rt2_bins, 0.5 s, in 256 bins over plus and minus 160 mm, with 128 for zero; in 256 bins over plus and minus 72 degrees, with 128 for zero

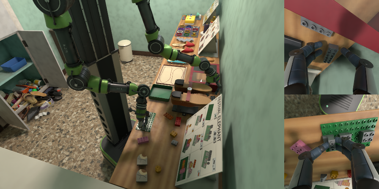R 316 -69 42, -3 7 -100, -41 91 8, 9, tips 0 -12 144, 12 13 145, -12 14 145. L 512 452 37, 22 -21 -95, 70 72 0, 47, tips 0 32 145, 12 -32 146, -12 -32 146. Base. Camera 803 -516 869, -54 52 -66, 74 67 -8

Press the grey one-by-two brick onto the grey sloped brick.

0 129 128 133 128 128 128 255 128 128 128 128 128 128 128 128 128 128 128 128 128 128 128 160 128 128 128 128 128 128 128 128 128 128 128 128
